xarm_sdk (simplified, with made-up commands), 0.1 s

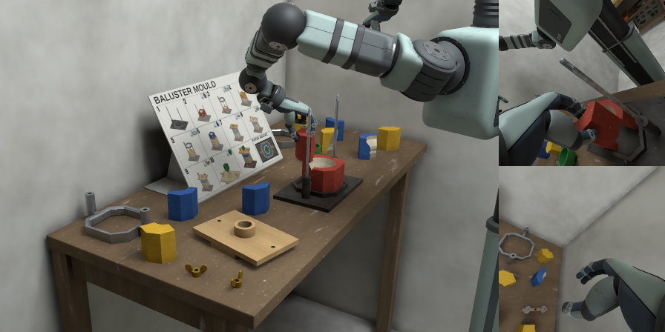R 518 -230 341, 1 0 -100, 94 -34 1, 43, tips 13 11 104, 20 67 105, 5 67 105, -8 34 55. L 400 200 161, -10 -19 -98, 48 85 -21, 23, tips 13 -22 104, 20 -58 105, 6 -58 105, -8 -36 47. Base. Camera -501 1211 598, 69 -63 -36, -67 -74 0
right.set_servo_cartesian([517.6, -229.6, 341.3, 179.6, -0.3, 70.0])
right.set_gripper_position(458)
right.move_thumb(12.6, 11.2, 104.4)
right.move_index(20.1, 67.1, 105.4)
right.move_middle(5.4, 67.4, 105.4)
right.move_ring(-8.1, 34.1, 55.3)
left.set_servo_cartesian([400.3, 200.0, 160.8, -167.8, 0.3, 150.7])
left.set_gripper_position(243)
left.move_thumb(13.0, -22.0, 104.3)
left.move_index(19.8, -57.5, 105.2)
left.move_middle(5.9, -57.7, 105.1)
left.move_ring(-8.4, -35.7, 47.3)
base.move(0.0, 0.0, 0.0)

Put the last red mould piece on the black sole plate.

right.set_servo_cartesian([517.7, -229.8, 341.2, 179.6, -0.3, 70.0])
right.set_gripper_position(459)
right.move_thumb(12.6, 11.3, 104.5)
right.move_index(20.1, 67.2, 105.4)
right.move_middle(5.4, 67.7, 105.5)
right.move_ring(-8.1, 33.5, 54.7)
left.set_servo_cartesian([400.5, 199.6, 155.4, -167.8, -0.2, 150.2])
left.set_gripper_position(83)
left.move_thumb(16.0, -48.0, 94.2)
left.move_index(18.6, -44.3, 101.2)
left.move_middle(4.9, -44.7, 100.1)
left.move_ring(-8.4, -35.0, 47.8)
base.move(-0.1, 0.2, 0.0)
